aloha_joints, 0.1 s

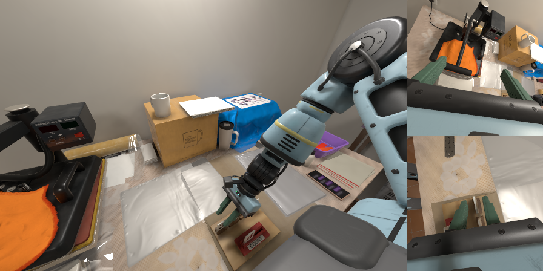R joints -20 146 2 131 -138 -14 27, 355 -208 98, 2 58 -81, 100 -1 2, 30. L joints 45 105 41 112 114 -88 -139, 367 399 580, 75 -17 -64, -2 -97 24, 110. Torso joints 409. Base. Head -29 34. Camera 190 -42 574, 73 -40 -56, -48 -88 0
[0.785, 1.830, 0.709, 1.956, 1.985, -1.539, -2.430, 1.00, -0.354, 2.554, 0.033, 2.291, -2.415, -0.245, 0.465, 0.27, 0.409, 0.000, 0.000, 0.000, -0.498, 0.591]

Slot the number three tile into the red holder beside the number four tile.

[0.785, 1.831, 0.709, 1.956, 1.985, -1.538, -2.430, 1.00, -0.415, 2.518, 0.063, 2.276, -2.415, -0.206, 0.432, 0.27, 0.409, 0.000, 0.000, 0.000, -0.498, 0.591]
